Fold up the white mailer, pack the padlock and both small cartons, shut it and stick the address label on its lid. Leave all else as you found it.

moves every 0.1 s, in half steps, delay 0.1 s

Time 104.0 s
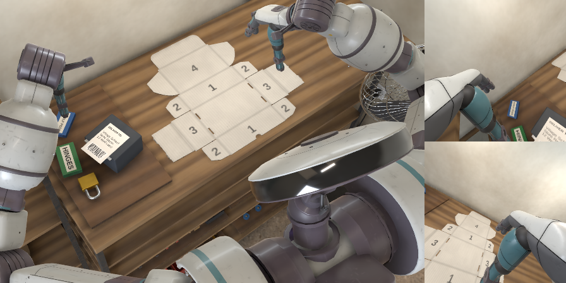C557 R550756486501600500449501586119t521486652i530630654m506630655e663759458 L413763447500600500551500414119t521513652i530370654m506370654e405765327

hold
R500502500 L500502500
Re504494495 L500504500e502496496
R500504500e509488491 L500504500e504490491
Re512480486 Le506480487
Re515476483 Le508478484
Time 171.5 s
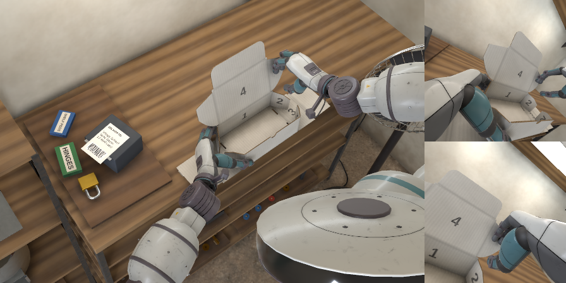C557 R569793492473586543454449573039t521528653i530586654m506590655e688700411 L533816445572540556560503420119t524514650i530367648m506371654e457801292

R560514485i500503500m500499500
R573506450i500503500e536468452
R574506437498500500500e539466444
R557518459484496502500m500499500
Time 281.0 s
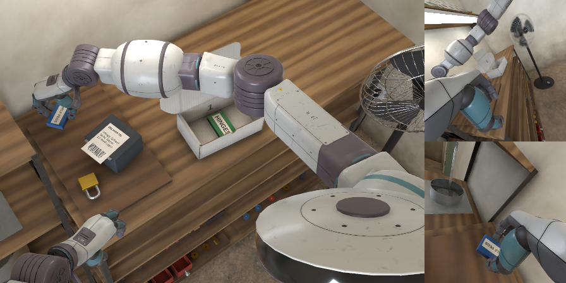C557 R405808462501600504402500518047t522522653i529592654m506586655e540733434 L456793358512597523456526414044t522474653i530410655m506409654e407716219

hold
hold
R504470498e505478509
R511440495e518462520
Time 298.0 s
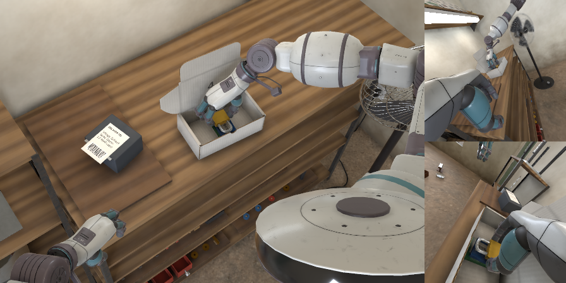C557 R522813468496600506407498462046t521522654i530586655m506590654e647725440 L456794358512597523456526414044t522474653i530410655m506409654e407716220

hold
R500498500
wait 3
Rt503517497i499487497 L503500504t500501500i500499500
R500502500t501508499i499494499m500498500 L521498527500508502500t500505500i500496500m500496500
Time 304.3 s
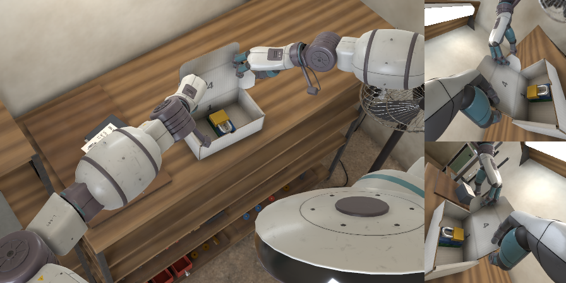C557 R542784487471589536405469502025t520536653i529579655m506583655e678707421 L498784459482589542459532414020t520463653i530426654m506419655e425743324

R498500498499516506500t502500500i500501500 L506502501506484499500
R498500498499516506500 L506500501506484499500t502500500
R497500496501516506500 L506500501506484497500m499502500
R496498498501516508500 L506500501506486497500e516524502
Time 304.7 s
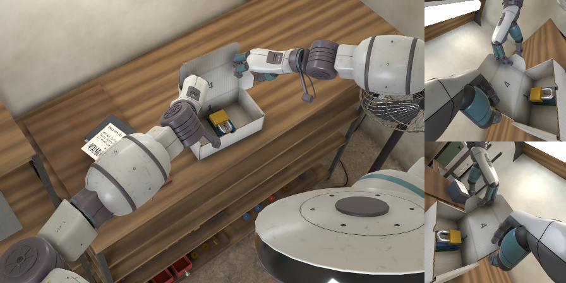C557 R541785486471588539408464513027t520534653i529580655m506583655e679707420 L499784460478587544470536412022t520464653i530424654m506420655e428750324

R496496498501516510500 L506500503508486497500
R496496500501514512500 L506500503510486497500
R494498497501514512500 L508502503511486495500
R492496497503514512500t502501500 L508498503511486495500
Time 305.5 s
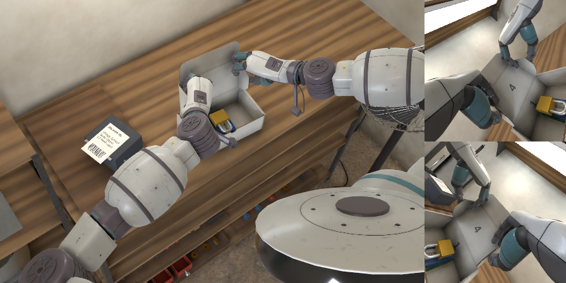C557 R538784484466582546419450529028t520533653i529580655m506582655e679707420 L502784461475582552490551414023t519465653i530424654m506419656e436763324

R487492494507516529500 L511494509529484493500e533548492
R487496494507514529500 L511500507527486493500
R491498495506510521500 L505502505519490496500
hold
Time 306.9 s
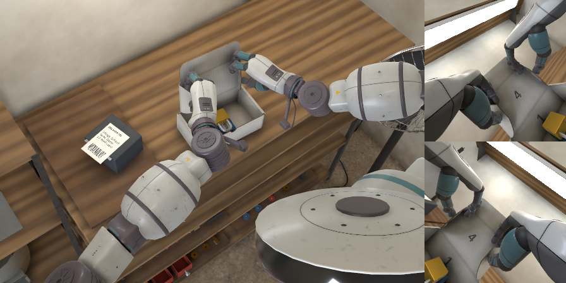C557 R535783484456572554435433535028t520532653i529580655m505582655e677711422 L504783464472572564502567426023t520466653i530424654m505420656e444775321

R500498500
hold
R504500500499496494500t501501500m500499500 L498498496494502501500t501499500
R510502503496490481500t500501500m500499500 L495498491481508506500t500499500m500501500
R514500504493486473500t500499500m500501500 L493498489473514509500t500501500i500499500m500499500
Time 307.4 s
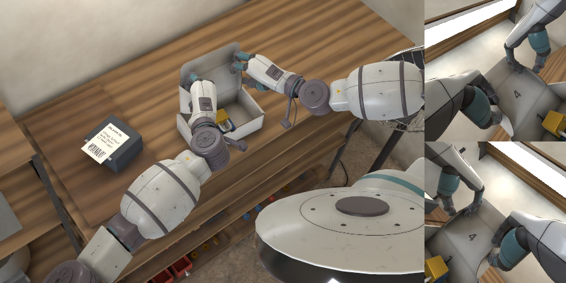C557 R535783484456572553433434535028t520532653i529580655m505582655e677710422 L504783463472573563501566425024t520466653i530424654m506420655e444774321

R514502504495484475500i500501500m500501500 L493500489473514507500
R512504503494484479500t501498500i500502500m500501500 L493500489477514505500t501501500i500498500m500498500
R511504505496484479500i500502500m500501500 L495500491479514506500t501501500i500498500e469446510
R509500505496484481500t501495500i500505500m500505500 L493498493481514506500t501505500i500495500m500495500e470444512
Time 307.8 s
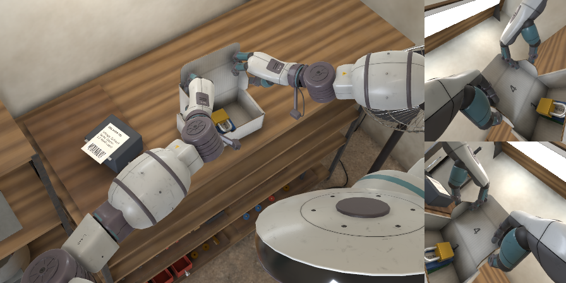C557 R539784484465582546419449528031t519531653i529581655m505584655e679707420 L502783461474582551489550414027t519468654i530423654m506418656e437764324

R508502503498486484500t502492500i500509500m500509499 L493498495483512504500t502508500i500490501m500491499
R506502503497488488500t502488499i500511500m500513499 L492500497488512503500t502507499i500491500m500494499
R506500503499488492500t502486499i500512500m500515499 L494498497492512501500t502505499m500498499
R505500505499488494500t501488500i500511500m501516499 L494500497494512501500i500498500
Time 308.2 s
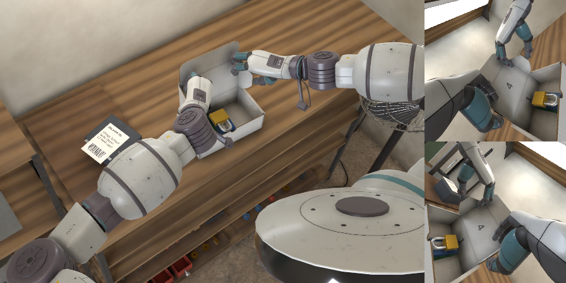C557 R540784485469585542412457521049t521522653i529590655m505592654e680707420 L501783459475585545480541411042t521475653i530414655m505411655e432755325

R505502505499488492500t500493500i500509500m501515499 L494500497494512503500t501499500
R505502505499488492500t500499500 L494500499494512503500t500497500
R503500504501488494500t500501500m500505500 L494500501494512503500t500497501
R504502502501488494500m500501501 L494502499494512501500t500497501
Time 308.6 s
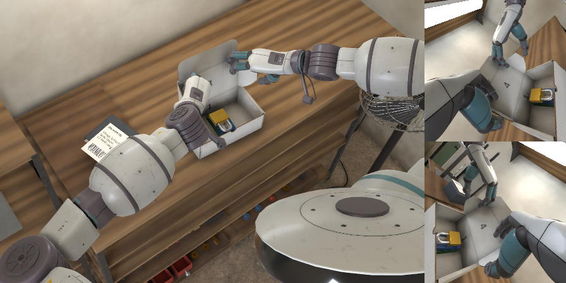C557 R541784486469587539409462513074t522512653i529602655m506611653e679706420 L500783459477587544472537412044t522476653i530412655m505411654e429750325

R504500502501486494500m500498501 L494498499496514502500
R504500502501484494500m499496501 L492500499496516503500t499498500
R502500502501484494500m499493501 L492500499496516503500e484458500
R502500504501482494500 L494498499496516503500e484456500
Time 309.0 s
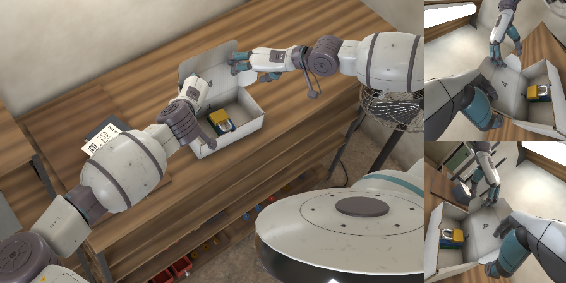C557 R542784486469588537406466503073t521512653i529603655m506609654e679706420 L499784459479588543461533414042t521474654i530412655m505411654e426744324

R502500504501482494500m500496500 L494500499496518503500t500500499
R502500504501482494500 L494502499494518503500
R501500506503482494500 L492500501496516503500t500501500
R505498509501480494500 L490496499494518503500
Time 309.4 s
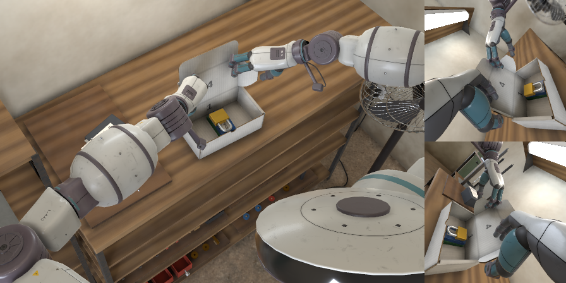C557 R543784487469589535405470493070t522512653i529603655m506604654e678707421 L498784458481589542451529418041t521473653i530412655m505411654e423736325

R510498513499474488500 L483494494486524500500
R520480521494472481500 L475472493478522497500t501499500
R529442528481478476500 L475430491473508493500t501498500
R540416539471482470500e464500530 L485398490471490486500e496384514
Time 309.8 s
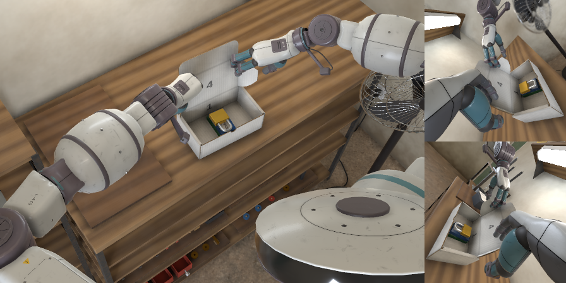C557 R545783489470591529406477476070t522512653i529603655m506604654e675709424 L495782457486592537439522424042t521474653i530412655m505411654e420721326

R539416557472476468500e436510549 L497390494478466485500t500499500m500501500e504410515
R529436574474464467500 L502406498485450488500e510440517
R495462588480462469500 L505428509493450491500e514464520
R459506586483462472500 L504444515495456489500e515474522
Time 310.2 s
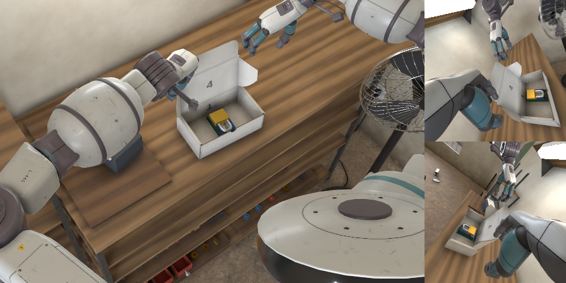C557 R553767501487599507409491459070t522512653i529603655m506604654e664711432 L493760455489597520461514409040t522473653i530412655m506412655e420703328

R439518573487464476500e321520579 L511448524497456490500
R433526552491462479500e325510561 L522438533499448488500
R427540521494466483500e348512542 L535442543499442490500
R415562488495470487500e374522525 L545460548501442490500
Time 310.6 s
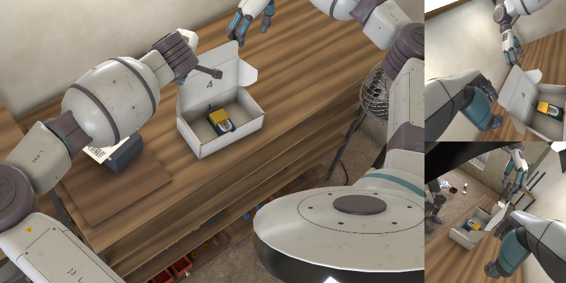C557 R541772513500600496423497437070t522512653i529603655m506604654e630716448 L496749461492599514495514401040t522473653i530412655m506412655e425697335

R409580467499478492500e406532511 L549480560501444492500
R412590459501486494500e431538504 L549494576503444494500
R426596459500492496500e454540498 L550502587502446496500
R449604459e472544495 L552510587504450497500
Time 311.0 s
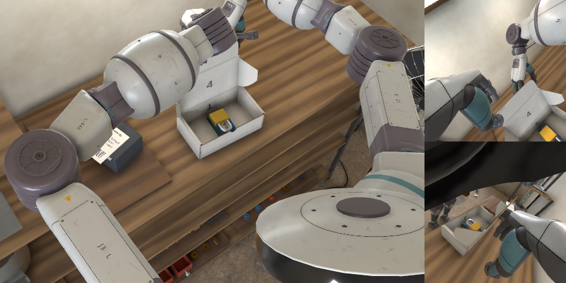C557 R524788507506600494432500426070t522512653i529603655m506604654e609722451 L505745473493599511535513407040t522473653i530412655m506412655e441694351

R468598464e493542493 L542506568504464498500
R482584466e501536490 L524500535
R491566471e505530493 L505502507502496502500
L496498498
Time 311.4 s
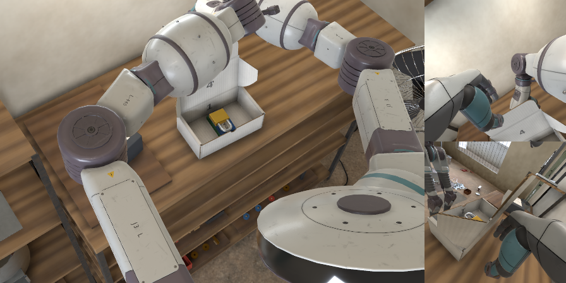C557 R518806500507600494433500426070t522512653i529603655m506604654e605731450 L512747485493599511554513417040t522473653i530412655m506412655e458695364

R497506496
hold
hold
hold
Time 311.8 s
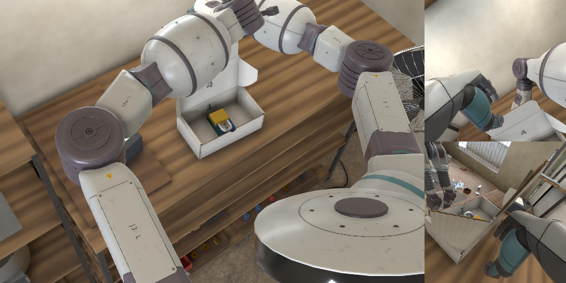C557 R517809498507600494433500426070t522512653i529603655m506604654e605733449 L512746484492599511554514417040t522473653i530412655m506412655e459695364

hold
L502500500
R500500500
L504502502
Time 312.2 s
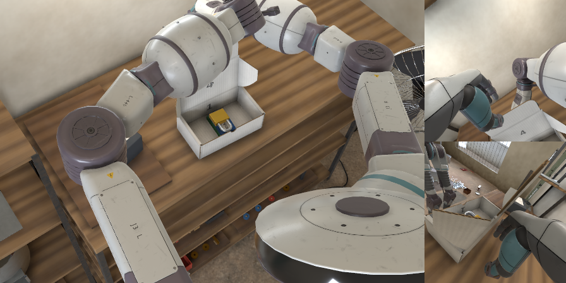C557 R517809498506600494433500426070t522512653i529603655m506604654e605733449 L512747485492599511553514417040t522473653i530412655m506412655e459695364

hold
hold
L498530500497500496500t500499500i500501500m500501500
L496560502491500493500t500496500i500505500m500505500
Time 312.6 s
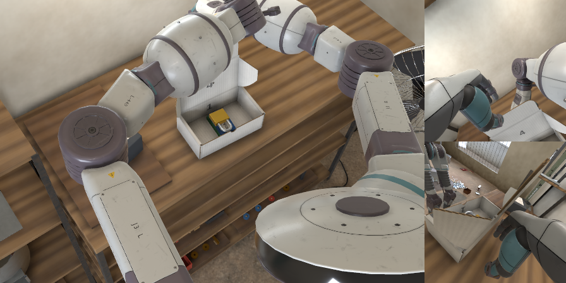C557 R517810498506600494433500426070t522512653i529603655m506604654e605733449 L513747485492599511553514417040t522473653i530412655m506412655e459695364

L494580503489500493500t500495500i500505500e507544505
L497572506489500493500t500495500i500505500m500505500e509536505
L498556504491500493500t500496500i500505500m500505500e508528503
L500546500493500495500t500496500i500505500m500505500e504526502
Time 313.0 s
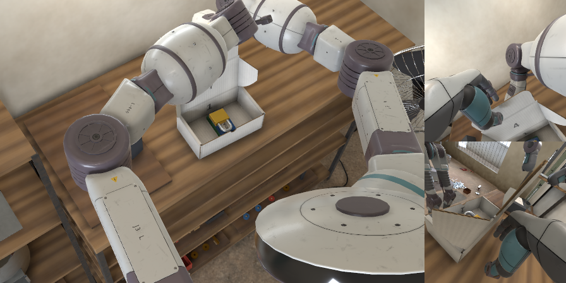C557 R517809498506600494433500426070t522512653i529603655m506604654e605732449 L512760485497600504554505416030t522468653i530417655m506417655e460702365

L500522500t500496500i500506500m500505500
Lt500496500i500506500m500505500
L498500500t500496500i500506500m500505500
Lt499496500i500506500m500505500
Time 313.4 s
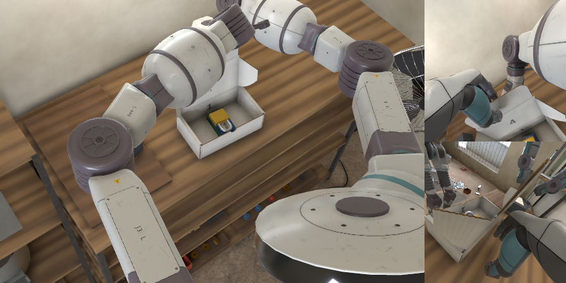C557 R517810498506600494433500426070t522512653i529603655m506604654e605733449 L512766485499600501554501416017t522462653i530425655m506424655e461706366

Lt499495500i500506500m500505500
L500500500502500500500t500495500i500506500m500505500
R502500496 L505500495507500505500t500495500i500506500m500506500
R503502492 L510502485515500510500t500495500m500506500
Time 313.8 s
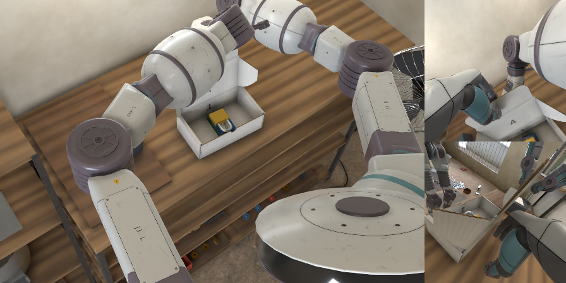C557 R517810498506600494433500426070t522512653i529603655m506604654e605733449 L512766485499600502554502416006t521458653i530432655m506430655e461706366

R506506487 L520504470528500520500t500495500e476524485
R506506483500502500500 L525506459541500527500t500496499i500505498m500501499e472556480
R506506483 L530510453547500530500t501488496i500510496m501503497e478584479
R505504489 L530512453548500532500t502481493i499515494m501506496e488594480
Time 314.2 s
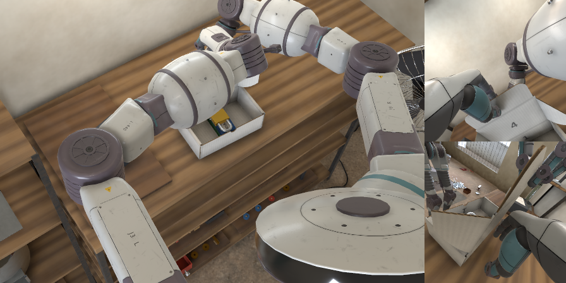C557 R519811495507600494432500426070t522512653i529603655m506604654e608733449 L515766480485596524552528419000t521454654i530435655m506434655e456711363

L532514454550500532500t502480492i499516493m501507496e500600482
L532518454550500534500e508604481
L532526454550500534500e517608480
L532534454550500532500m500506497e523612477
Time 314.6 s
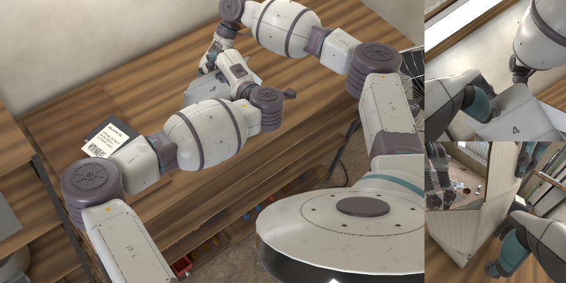C557 R519811494507600494432500426070t522512653i529603655m506604654e610733448 L520767473468580551543560433000t521453653i530435655m506434654e455730359

L529540459548500532500e527612473
L524542469546500532500e532606472
L510536487543500529500e529586475
L497530508537500525500e527568479
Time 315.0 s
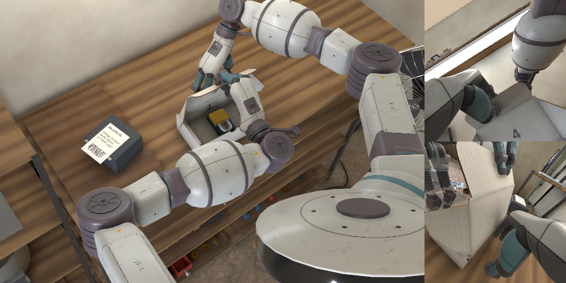C557 R519811494506600494432500426070t522512653i529603655m506604654e610733448 L524771465454550573527587458000t521452652i531435655m506433654e460751353

L489526523532500522500t503483494m500507497e526556483
L485530526528500520500e528554483
L485534526524500517500e530552484
L485534526522500517500e532550484
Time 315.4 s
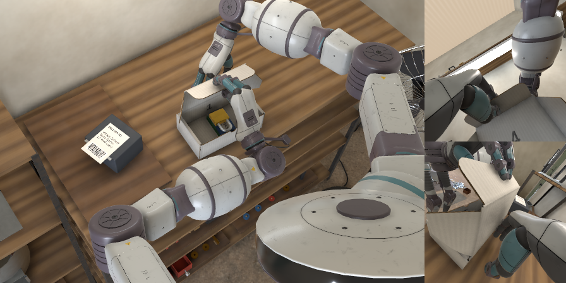C557 R519811494507600494432500426070t522512653i529603655m506604654e610733448 L523774468447521582512598483000t522452652i531435655m506434654e465763350

L487536523520500517500e534548484
L490538519519500512500e536546484
L494530513511500507500e525530491
Le511512495
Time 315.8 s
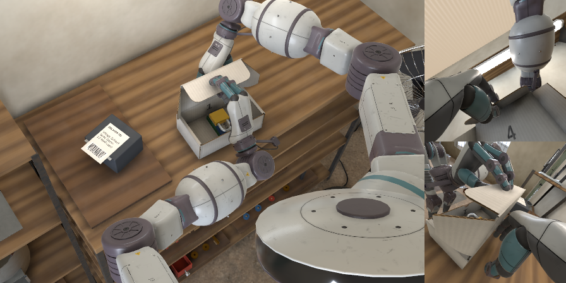C557 R519811494507600494432500426070t522512653i529603655m506604654e610733448 L520779471446503584503600498000t522453653i531435655m506434654e471772347

Ri501501500
hold
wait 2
L502504504492500497500t501490497i499508497m500503499e499508494
L503498504489500495500t501500500i500501500m500501500e498516486
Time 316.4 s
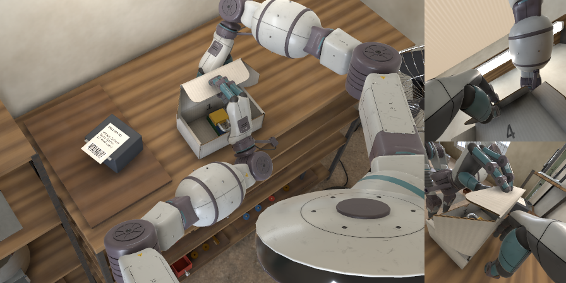C557 R519811494507600494432500426071t522512653i530603655m506604654e610733448 L520779472446502584502600499000t522453653i531435655m506434654e472774346

R500500502 L505494505485500492500t500501500i500499500m500499500e499526478
L506488503481500490500e503532472
L506482499479500487500t500501499i500500499m500499499e504534468
L507478495476500485500i500500499
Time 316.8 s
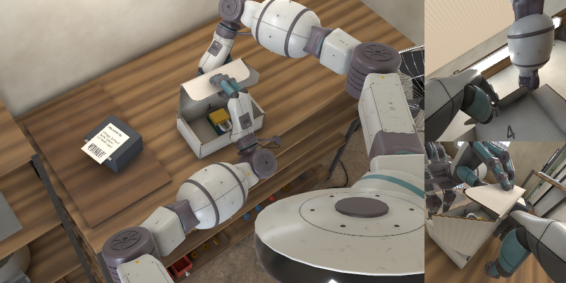C557 R519811494507600494432500426071t522512653i530603655m506604654e610733448 L521778472446512584506599490002t521455653i531432656m505432654e472778342

L512476485470500480500t500505500i500496499m500495499
L515476478466500478500t500508500i500488499m500490500e487498494
L515498476470500480500t500510501i499484499m501487501e490498497
L513526479478500485500t500511501i499485500m501488501e499508494
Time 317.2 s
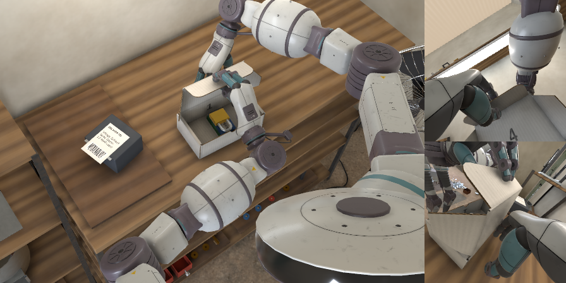C557 R519811494506600494432500426071t522512653i530603655m506604654e610733448 L524774469449535579519594471012t521459653i531427654m505427653e471781339

L507552489483500490500t500509500i499492500m500492500e510520487
L500558502489500493500t500504500i500499501m500496500e511518489
L490556515e511510493
L485554522496500498500e508508497
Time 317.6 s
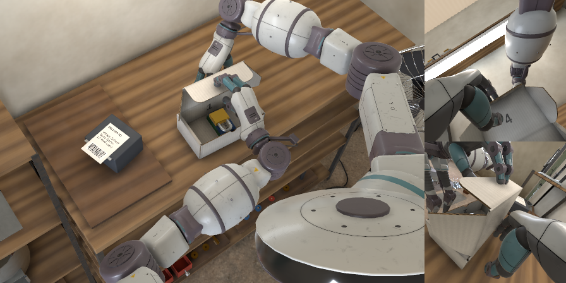C557 R519811494507600494432500426071t522512653i530603655m506604654e610733448 L525780466453548574526588460037t521470653i530412654m506413654e472783337

L480544528m500503499e506504501
L478536532i500503499m500504499e505500505
L478522532i500504499m500503500e503494508
L480514530i500504499e503492510
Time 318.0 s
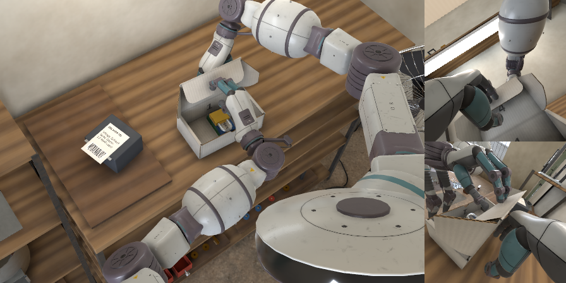C557 R519811494506600494432500427071t522512653i530603655m506604654e610733448 L522790471453549573527587458037t521470653i530412655m506413654e473784337

L485508520i500504499
hold
Li500501500
hold
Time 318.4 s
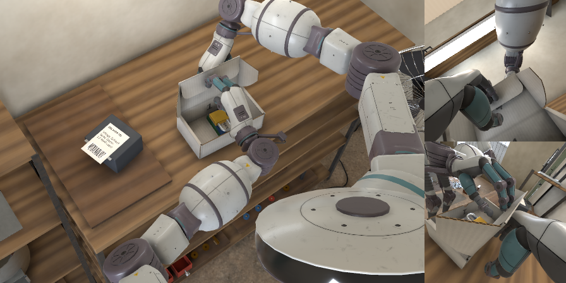C557 R519811495507600494432500427071t522512653i530603655m506604654e610733448 L520792475453550573527587458034t521470653i530417654m506414654e473783338

Rt500502500i500498500m500498500 L500500498t500502500i500497501m500497500
Rt500506500i500495500m500495500 L507498489498498500500t500505500i500492501m500493500
Rt500509500i500492500m500492500 L515494474496498498500t500506500i500489501m500493500
R500500500t500505500i500495500m500495500 L526484451495500495500i500489501m500496500e492512483
R500496504t500504500i500495500m500495500 L528478433491504495500i500491500e479512473
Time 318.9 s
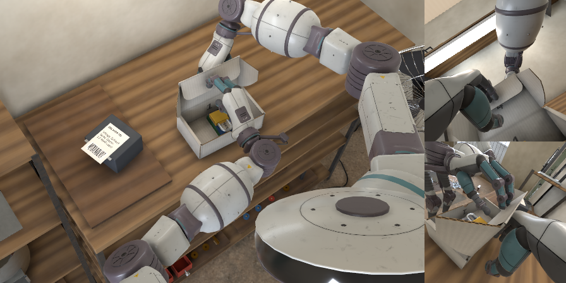C557 R519811494507600494432500427060t522518653i529598655m506599654e610733448 L521791472453551572528586457044t521474653i530412654m506409654e474784337

R506474513t500503500i500496500m500496500 L520470418485508492500e460510463
R515446522 L500462413479514487500i500502500e439502452
R531422530500504502500m500499500 L467448427475524487500i500504500m500501500e406478446
R543414529497512506500t500508499i500494499m500497499 L438436446471532486500i500504500e380452445
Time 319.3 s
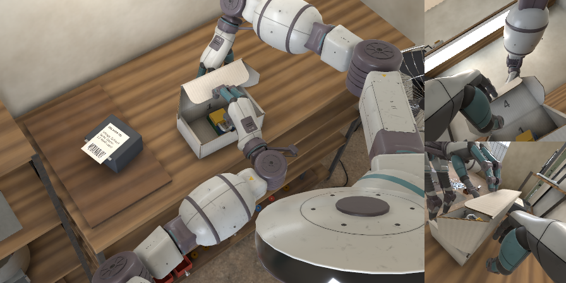C557 R520806497506600494432500426051t522522653i529593655m506593654e611731449 L525786457461560569530580448050t521476653i530404655m506407654e466786330

R553426525495530511500t500501500i501500500m500499500 L419430456469538488500e362426443
R554446519492544517500t500504500i500497500m500498500 L420436460467542490500e360408441
R551466510491552521500t499497501i500503501m500501501 L423448468467546492500e366390443
R546478504493552523500i500502500 L428460483465548494500e379374451
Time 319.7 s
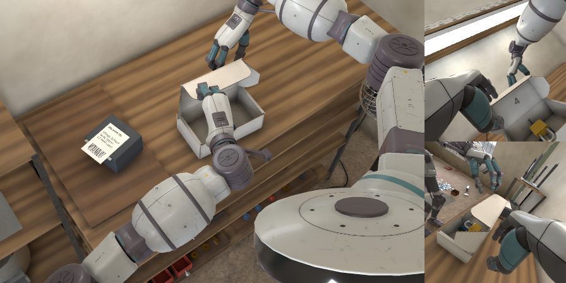C557 R529790502498600491420493440045t522526653i530590654m506591654e625725448 L512774446482576562519565426048t521477653i530408655m506408654e440773319

R536488498498548520500t500498500m500501500 L424474509466546496500e399362468
R529490495500544518500 L421478537468544498500
R524494489500546518500 L420488561472540499500
R522496483500550520500 L424494577476536497500
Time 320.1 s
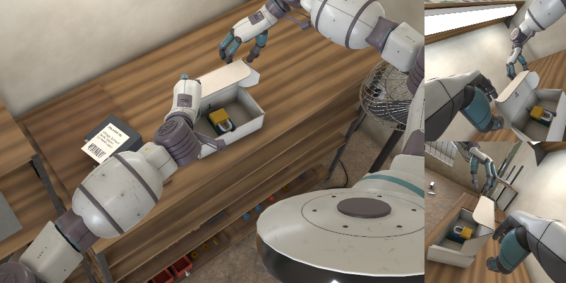C557 R536786502482598492407480470048t521524653i530592654m506592654e647723440 L498769446501589546494546411048t521477653i530408655m506408654e420747312

R519492474502554520500 L449518584486524498500e498420546
R516488466502552520500 L482546580496512500500e524476553
R510492467500542516500 L512570552e531526542
R503492476501528510500 L522562521e524542519
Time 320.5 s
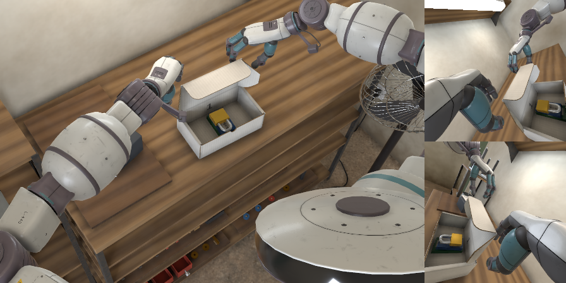C557 R540784498469595502405469504048t521524653i530592654m506592654e666716430 L489773462508593535478536409048t521477653i530408655m506408654e419730320

R498498486499514506500 L518542502500500500500e513534506
L508520499
R498500498
R500500500500500500500
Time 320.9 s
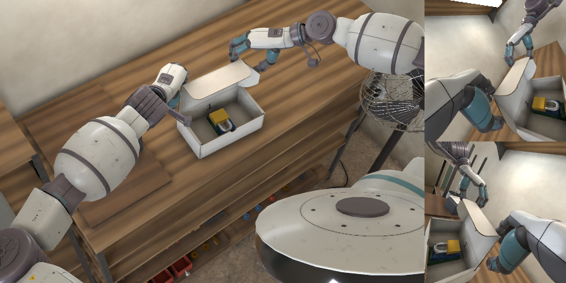C557 R540783495465593506408464517048t521524653i530592654m506592654e671713426 L492782464509593535478536409048t521477653i530408655m506408654e422736323

hold
hold
hold
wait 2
R498500500 L498500500
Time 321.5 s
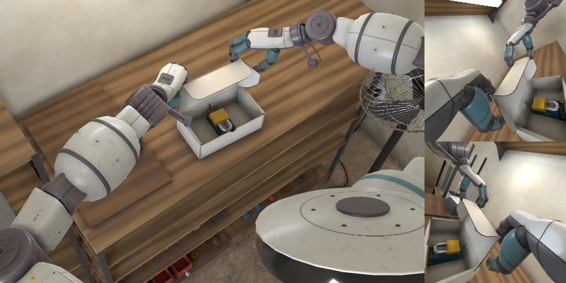C557 R540783495465593506408464517048t521524653i530592654m506592654e671713426 L492782464509593535478536409048t521477653i530408655m506408654e422736323

hold
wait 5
Re502506498
hold
Re502514496
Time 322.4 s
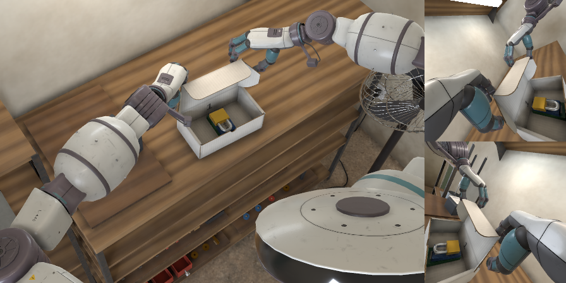C557 R540783495464593506408464517048t521524653i530592654m506592654e671713426 L492782464509593535478536409048t521477653i530408655m506408654e422736323

hold
Re502512496
L500506498
R500502500e502516496
